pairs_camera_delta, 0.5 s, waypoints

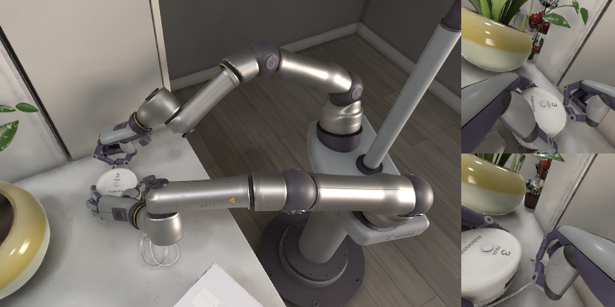R -332 34 1002, -18 78 59, -98 -18 -6, 0, tips 17 40 114, 24 60 115, 6 32 79, -11 28 71. L -300 94 934, -19 -29 94, 98 -16 15, 106, tips 16 11 136, 28 -114 137, 5 -110 139, -17 -109 135. Camera 852, 3 -61 -79

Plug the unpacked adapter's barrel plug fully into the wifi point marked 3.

R: position x=+5 y=+0 z=+4 rotation rx=+0.3 ry=+0.8 rz=-0.6 grip=+1 thumb thumb_x=+2 thumb_y=+5 thumb_z=-2 index index_x=+0 index_y=-6 index_z=-4 middle middle_x=+0 middle_y=+0 middle_z=+0 ring ring_x=+0 ring_y=+0 ring_z=+0 | L: position x=+0 y=+0 z=+1 rotation rx=-0.1 ry=+0.3 rz=-0.2 grip=-14 thumb thumb_x=+1 thumb_y=-20 thumb_z=+4 index index_x=+2 index_y=+12 index_z=+3 middle middle_x=+0 middle_y=+9 middle_z=+0 ring ring_x=-2 ring_y=+3 ring_z=+1
